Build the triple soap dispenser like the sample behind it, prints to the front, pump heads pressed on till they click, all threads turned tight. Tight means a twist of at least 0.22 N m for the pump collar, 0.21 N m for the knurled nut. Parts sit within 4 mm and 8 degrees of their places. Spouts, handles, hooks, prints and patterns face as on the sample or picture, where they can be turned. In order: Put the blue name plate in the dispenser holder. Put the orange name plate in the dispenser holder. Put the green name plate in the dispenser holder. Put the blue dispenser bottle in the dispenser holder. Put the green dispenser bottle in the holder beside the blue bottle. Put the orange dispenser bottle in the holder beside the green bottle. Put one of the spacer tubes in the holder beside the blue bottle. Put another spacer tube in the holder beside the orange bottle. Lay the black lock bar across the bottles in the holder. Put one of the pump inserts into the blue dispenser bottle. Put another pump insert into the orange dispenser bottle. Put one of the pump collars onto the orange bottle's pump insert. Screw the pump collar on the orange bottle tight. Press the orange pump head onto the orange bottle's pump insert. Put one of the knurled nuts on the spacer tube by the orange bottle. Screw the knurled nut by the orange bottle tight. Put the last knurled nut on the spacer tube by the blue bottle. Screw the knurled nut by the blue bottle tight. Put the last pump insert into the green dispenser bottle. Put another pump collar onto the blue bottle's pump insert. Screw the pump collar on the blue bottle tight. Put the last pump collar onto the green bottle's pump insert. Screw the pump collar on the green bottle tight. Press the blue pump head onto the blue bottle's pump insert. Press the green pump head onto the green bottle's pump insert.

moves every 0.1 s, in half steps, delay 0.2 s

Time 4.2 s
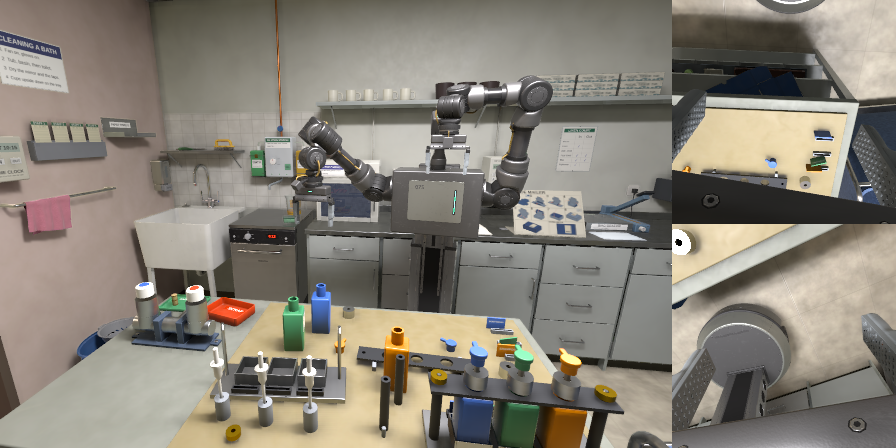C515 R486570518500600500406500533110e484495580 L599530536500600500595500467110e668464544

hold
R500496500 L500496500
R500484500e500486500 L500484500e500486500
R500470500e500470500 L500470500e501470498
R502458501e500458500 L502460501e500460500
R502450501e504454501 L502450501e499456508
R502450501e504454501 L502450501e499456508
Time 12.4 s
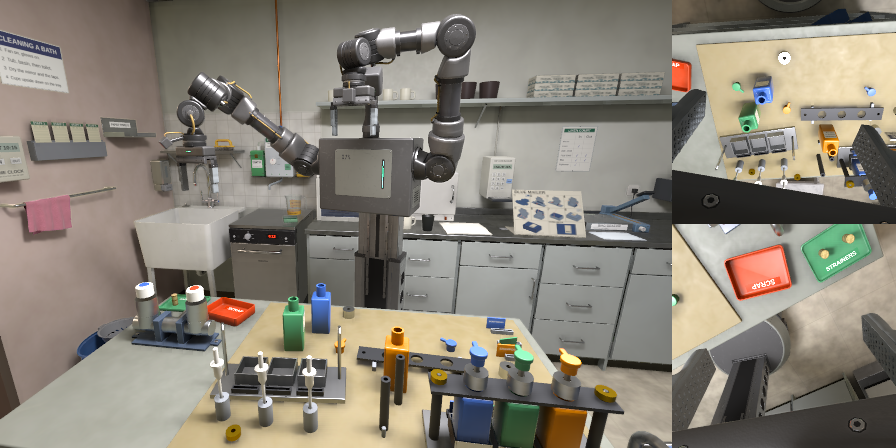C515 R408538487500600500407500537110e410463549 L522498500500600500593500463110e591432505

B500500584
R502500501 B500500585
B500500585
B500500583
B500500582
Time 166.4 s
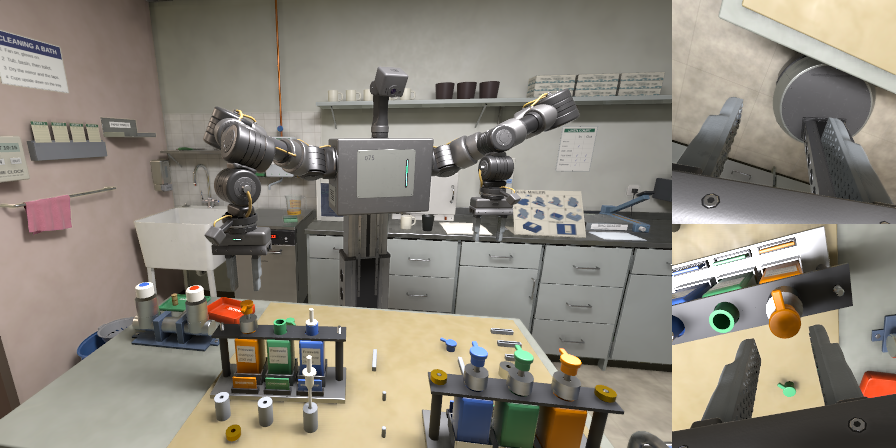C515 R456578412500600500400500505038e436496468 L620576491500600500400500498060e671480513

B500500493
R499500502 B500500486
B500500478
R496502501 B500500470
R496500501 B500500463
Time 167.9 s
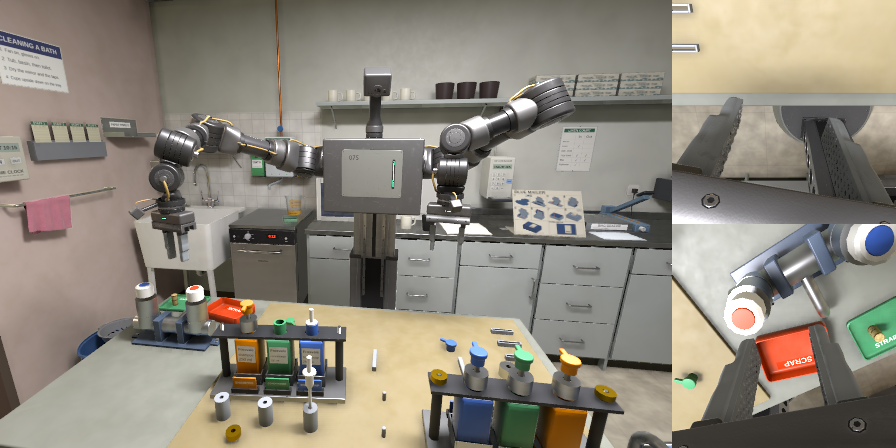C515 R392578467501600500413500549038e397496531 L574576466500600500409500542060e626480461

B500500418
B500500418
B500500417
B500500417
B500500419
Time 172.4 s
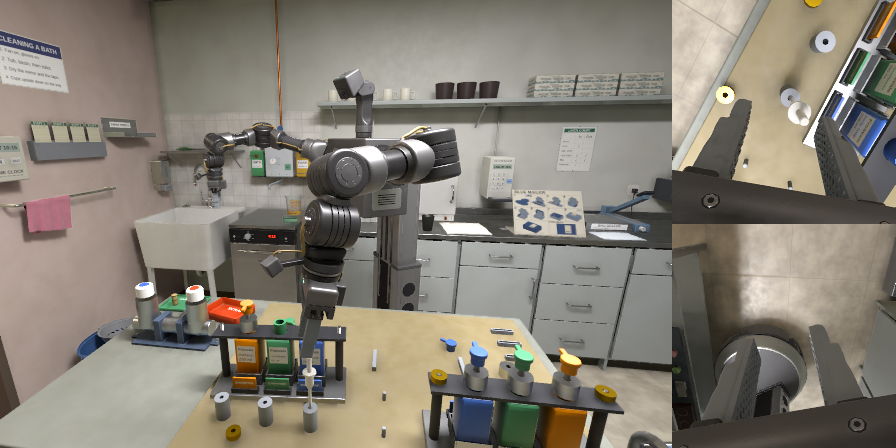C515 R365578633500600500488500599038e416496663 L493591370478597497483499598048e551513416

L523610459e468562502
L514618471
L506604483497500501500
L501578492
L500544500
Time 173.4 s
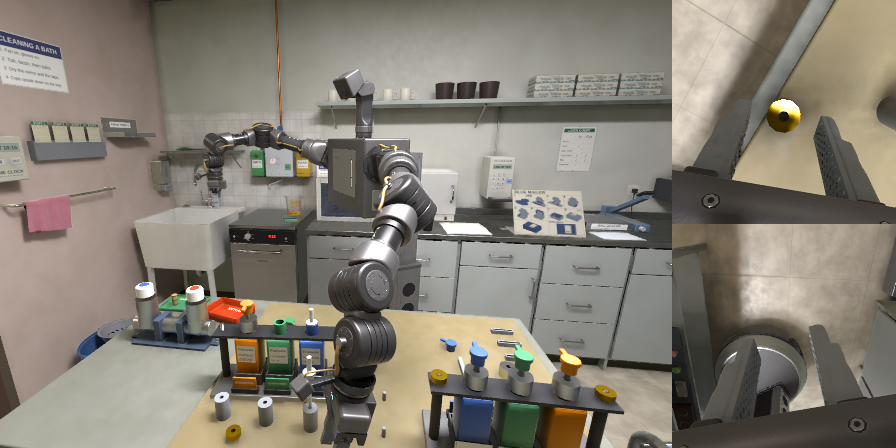C515 R365578633500600500488500599038e416496663 L501627357475597495482500598048e540533417

L498500499
L498500499
hold
hold
L499518502
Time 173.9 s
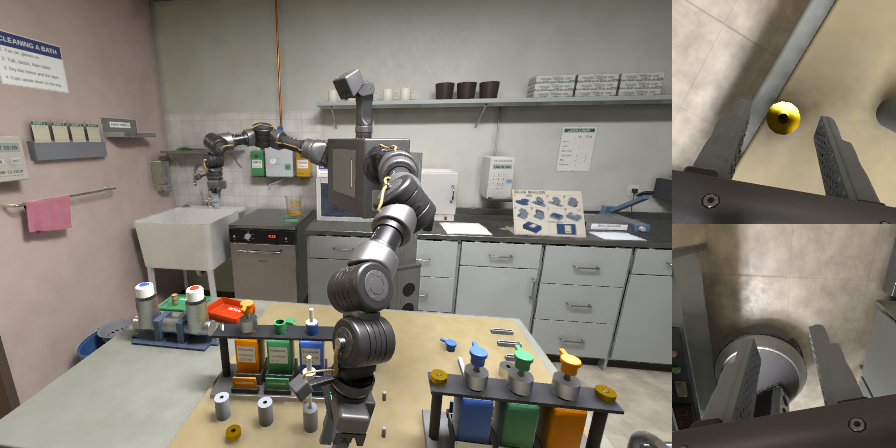C515 R365578633500600500488500599038e416496663 L501627357475597495482500598048e539534417

L501536503500498500500
L499536502
L500526500
L499514502
hold
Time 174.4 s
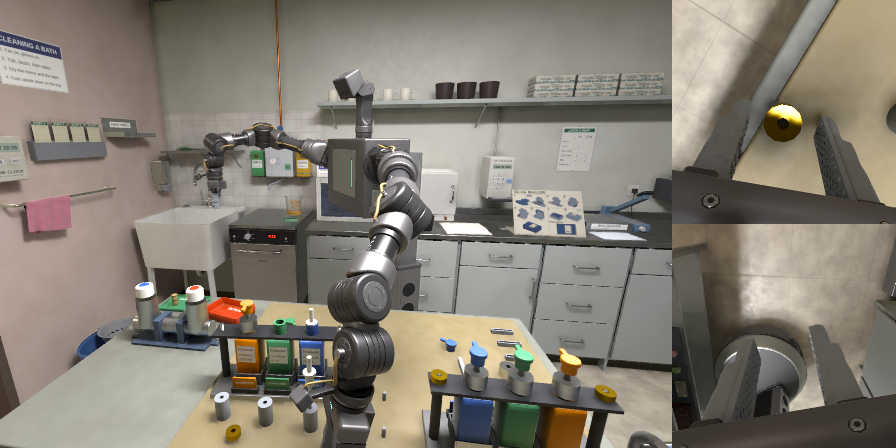C515 R365578633500600500488500599038e417496663 L501634358475597495482500598048e537539418

hold
L500500500500500500460
L500500500500500500460
L500500500500500500460
L501500498500500500463
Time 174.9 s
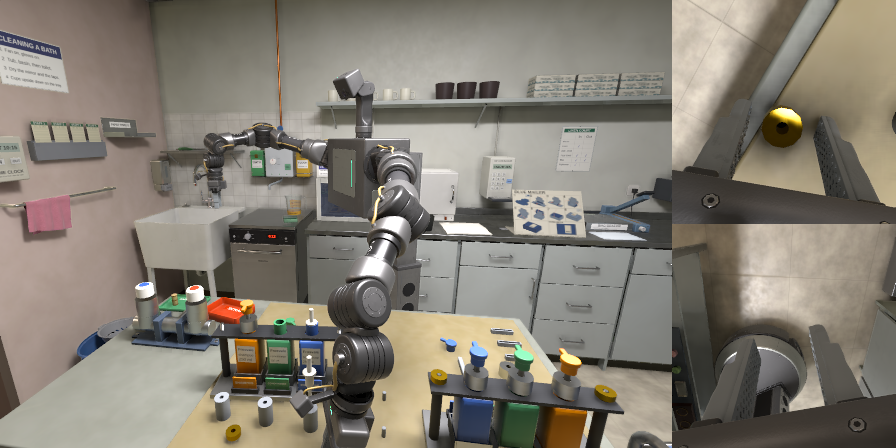C515 R365578633500600500488500599038e416496663 L501635358475597495482500598045e537539418

hold
hold
hold
hold
L498474499
L494444500
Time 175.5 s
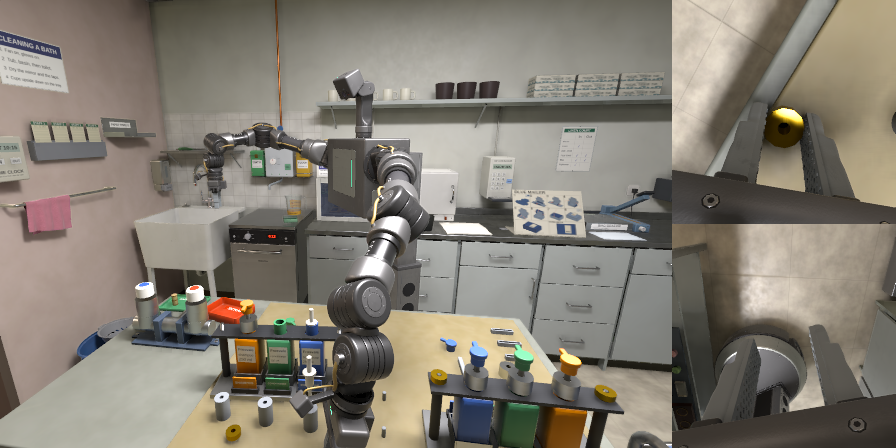C515 R365578633500600500488500599038e416496663 L501635358475597495482500598026e537539418

L477426507
L452418515
L430410525500502500500
L417408531
L413408538500502500500
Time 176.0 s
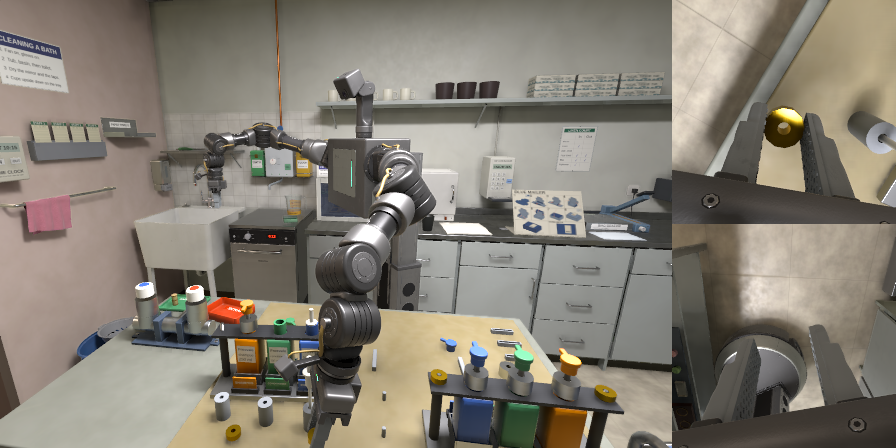C515 R365578633500600500488500599038e417496663 L491615360474596495482500598026e538526416

L413410544
L419412550501502498500
L421412557
L422418566500502500500
L426428572502504501500
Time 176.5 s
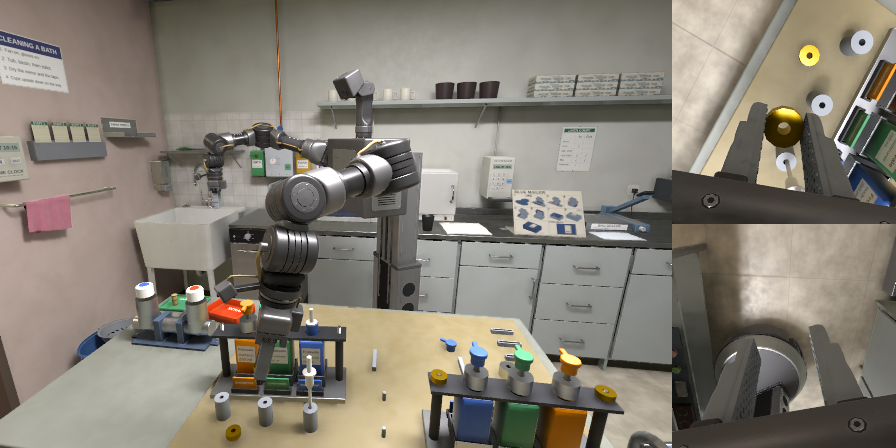C515 R365578633500600500488500599038e416496663 L468590373475597495484500599026e530512418

L434446581
L441468585500502500500
L452496585500502500500e485490506
L459520583
L465544583502502501500
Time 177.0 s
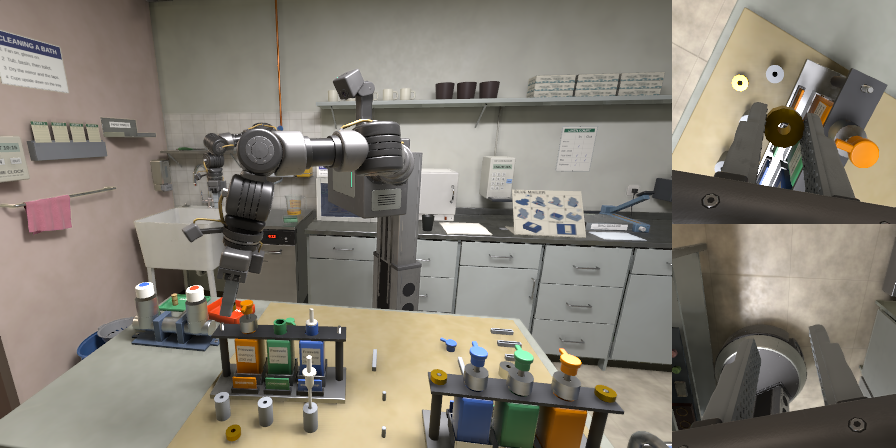C515 R365578633500600500488500599038e416496663 L451579395475597496486501599026e525505420

L471562577
L482564559
L490554541500502500500
L495530521
L499508508
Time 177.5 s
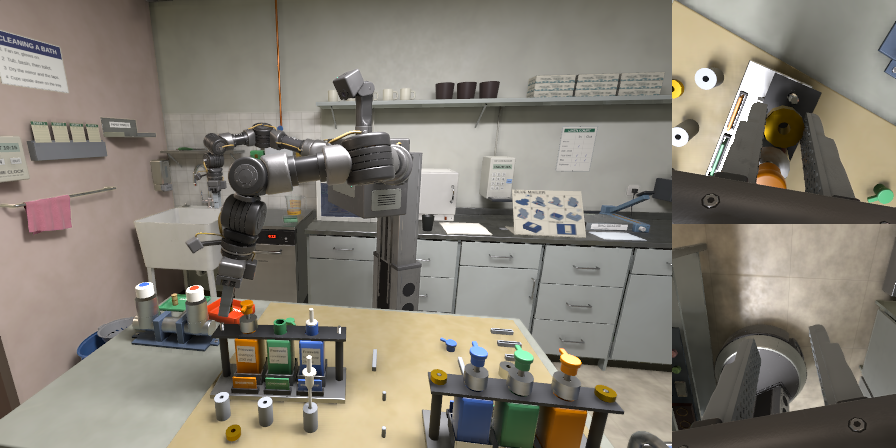C515 R365578633500600500488500599038e417496663 L444593413475597496487500599026e520512421

hold
hold
hold
hold
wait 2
L503498499
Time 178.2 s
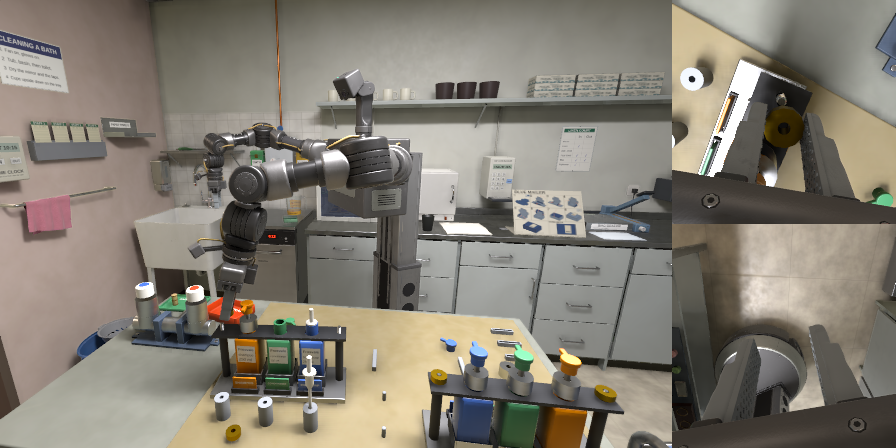C515 R365578633500600500488500599038e417496663 L444594414475597497488500599026e520512421

hold
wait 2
L490504499
L482510496
L482512496
L491512497499500502500
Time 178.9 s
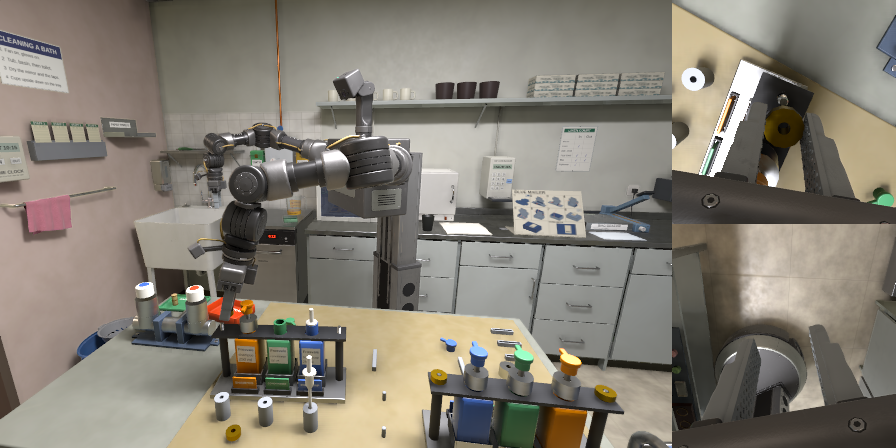C515 R365578633500600500488500599038e417496663 L443595413475597497488500599026e518513421

L496512499
L501510498
L503506499
hold
L499500502
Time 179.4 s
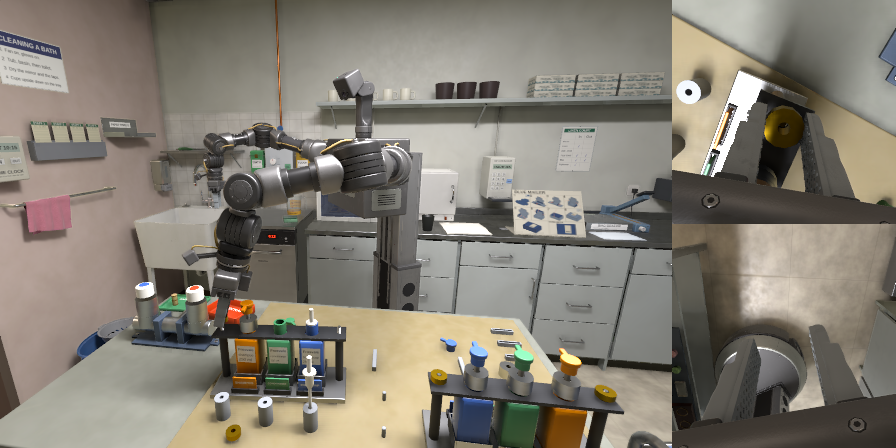C515 R365578633500600500488500599038e417496663 L441598413474597497488500599026e517515421

hold
hold
L498500499
hold
L502504501
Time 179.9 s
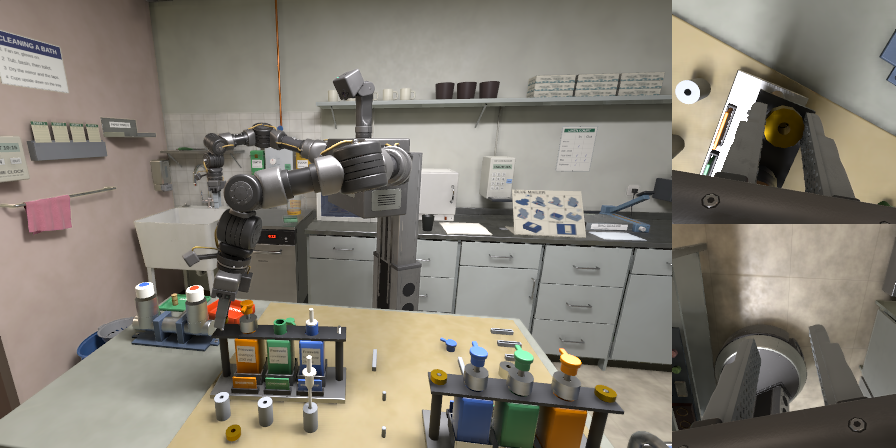C515 R365578633500600500488500599038e417496663 L440598413474597496488500599026e517515422

L502510501
L500516500
L500512500
hold
hold
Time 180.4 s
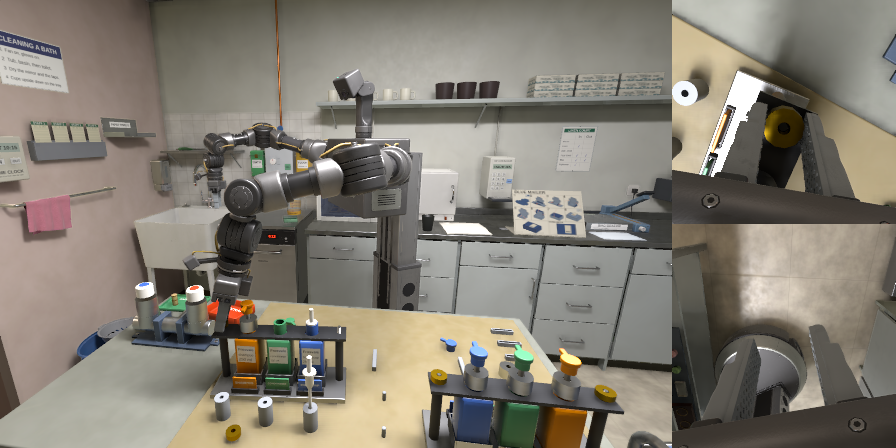C515 R365578633500600500488500599038e416496663 L441601413474597496488500599026e517516422

L500502500502500501511
hold
hold
L500500500500500500500
L500500500503488499500
L500498500509466499500
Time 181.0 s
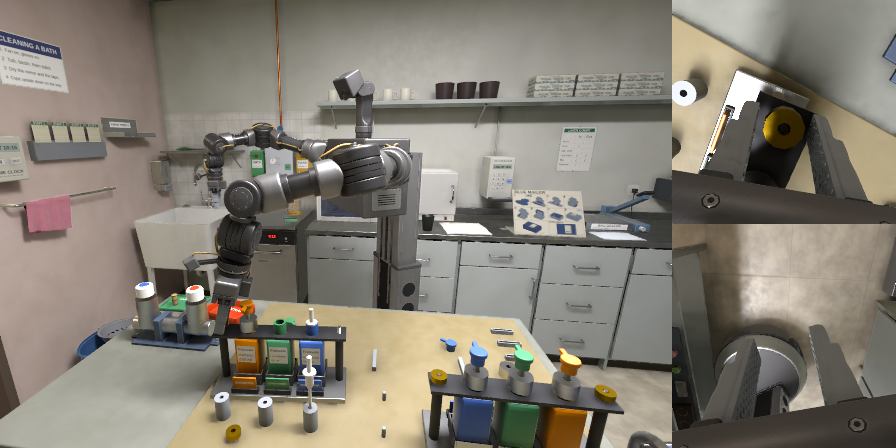C515 R365578633500600500488500599038e417496663 L441601413474597497488500599037e517516421

L502498501515440499500
L502500501520418496500
L502502501522406497500e488506504
L500500500522402497500
L500498500522400497500
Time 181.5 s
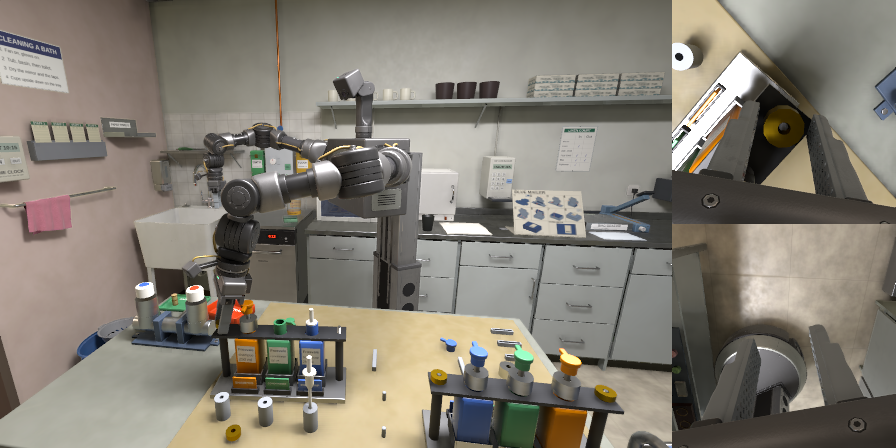C515 R365578633500600500488500599038e417496663 L441601413477597497441489580037e515518422

L501500503522400497500
Re500500500 L502500501520400496500e483504507
Re500500500 L503500499518400496500e480494508
L500498500516400495500e480488508
L499500502516400495500e480486510
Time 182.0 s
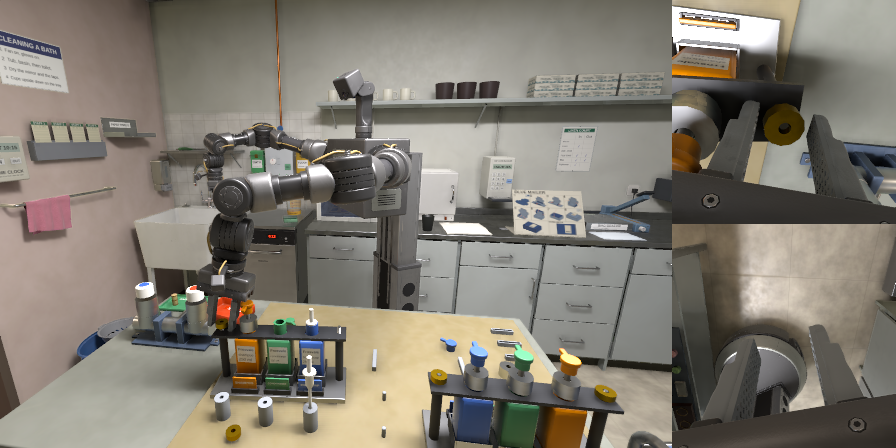C515 R365578633500600500488500599038e416496663 L441601413483598498402483496037e511520424

L500500500515398494500e480488508
L502500501514400496500e482490509
Re500500500 L502500501512398496500e481488506
L502502501510398495500e482490511
L502500501510398495500e480496514
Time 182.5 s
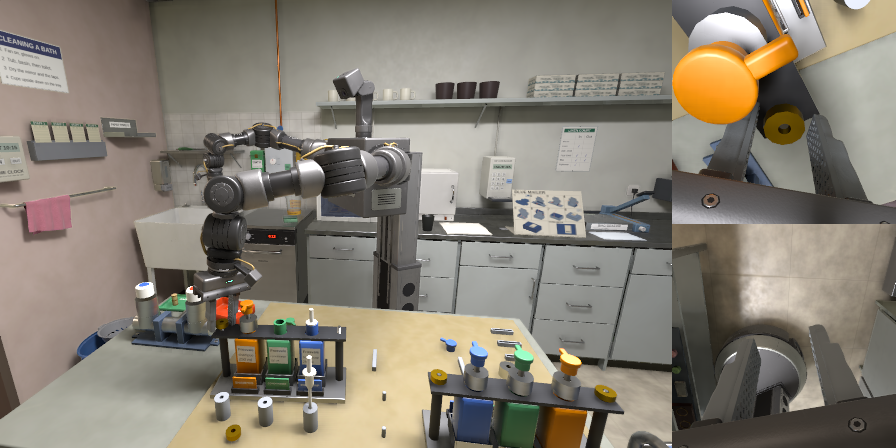C515 R365578633500600500488500599038e416495663 L441601413489599499447493415037e506516426

L498496499510398495500e482492511
L500502500508400494500e482500509
L500500500506400496500e484498509
L503502499505398493500e482494511
L502500501505400493500
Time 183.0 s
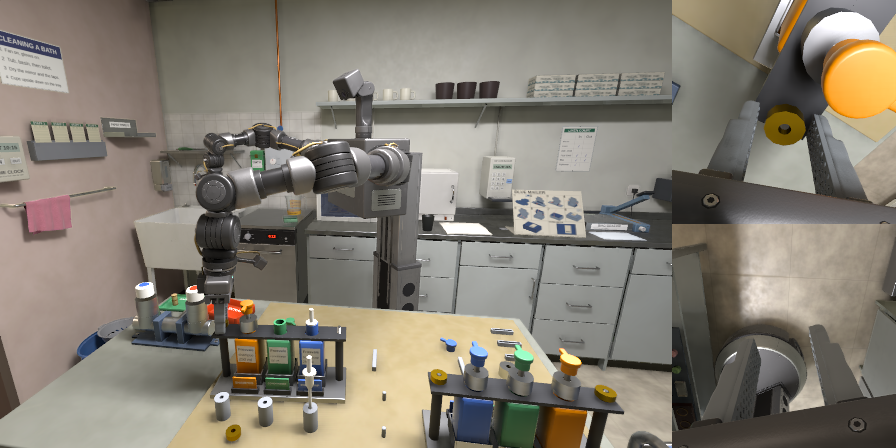C515 R365578633500600500488500599038e416496663 L441601413495600499539502408037e501516429

L500498500502412494500
L502500501501432496500
L502502501501456498463
hold
L500500500500496500500
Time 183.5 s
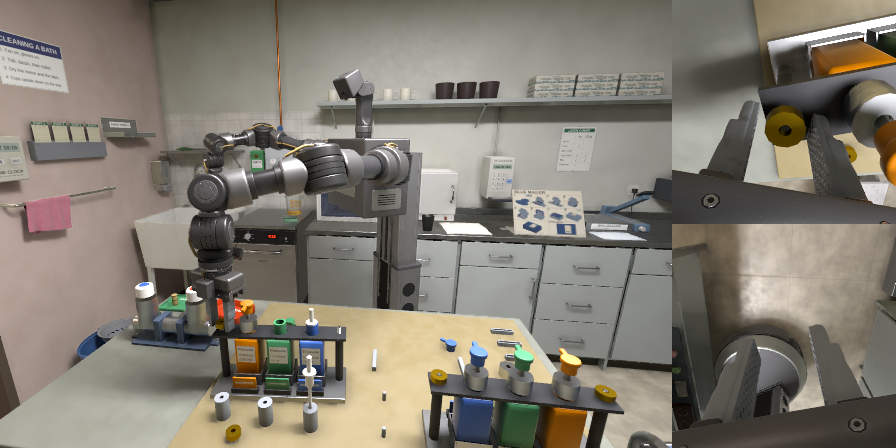C515 R365578633500600500488500599038e416496663 L441601413500600500593500463037e497517432

hold
hold
hold
L500500500500510500500
L500500500500524500500
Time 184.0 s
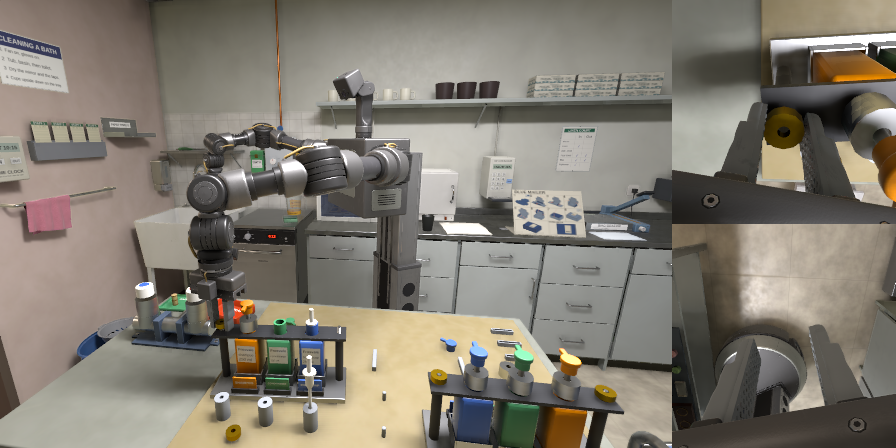C515 R365578633500600500488500599038e416496663 L441602413500600500594500467026e497518432

L500500500500550500500e500486500
L500500500500580500500
L500500500500598500500
L500500500500604500500
L500500500500606500500
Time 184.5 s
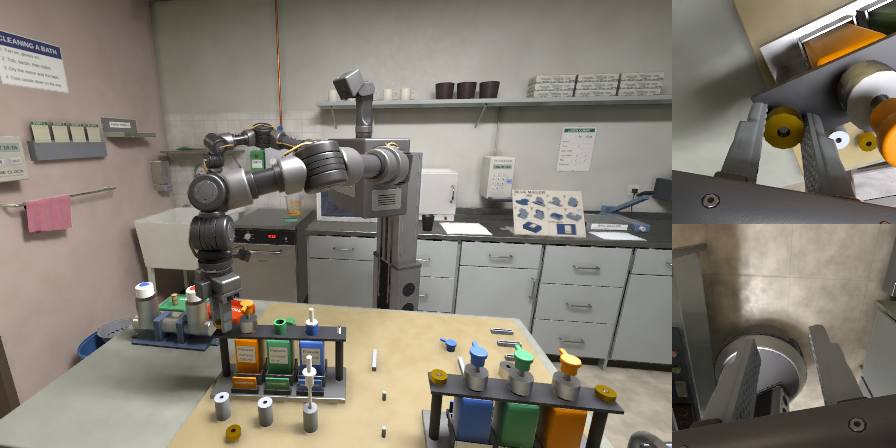C515 R365578633500600500488500599038e416496663 L441602413500600500562500422026e497515432

L500500500500604500500e496478505
L500500500500604500500
L500500500500604500500
L500500500500606500500e500500500
L499500502500606500500
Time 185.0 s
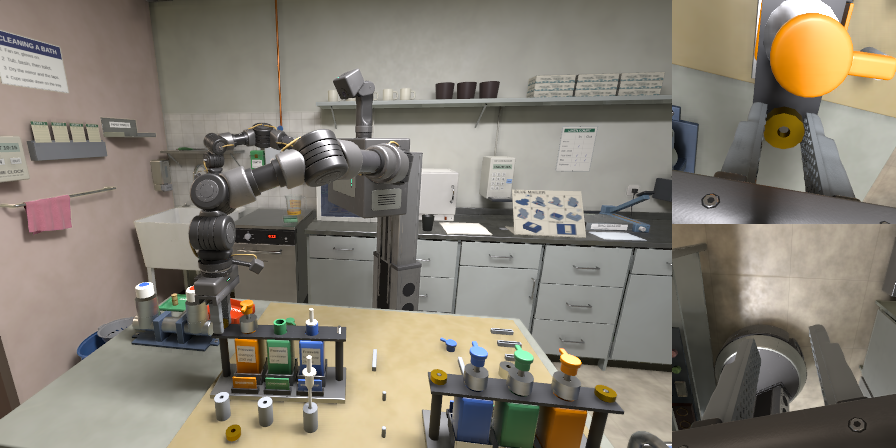C515 R365578633500600500488500599038e416496663 L441602413500600500468500405026e496510433

L499500502500604500500e500500500
L499500502500604500500e503506497
L499500502500606500500
L499500502500606500500e500500500
L501500503500604500500e503506497
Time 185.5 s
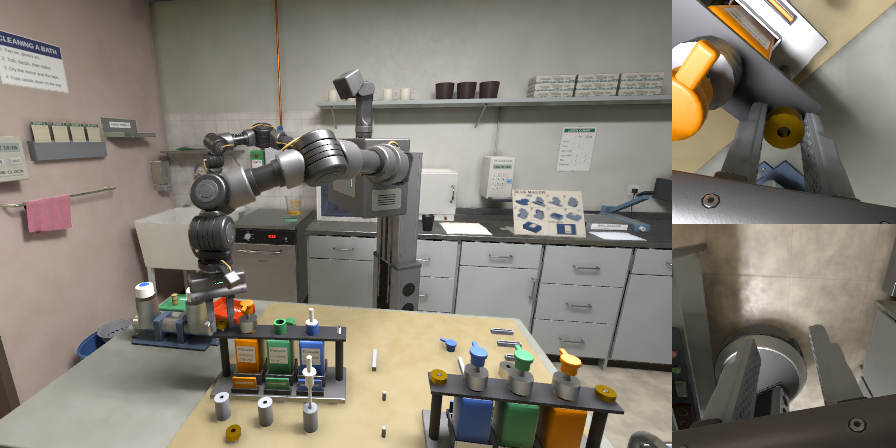C515 R365578633500600500488500599038e416496663 L441602413500600500403500476026e496510433

L501500503500604500500
L501500503500606500500e500500500
L501500503500606500500e500502500
L501500503500604500500e500502500
L501500503500604500500e500500500
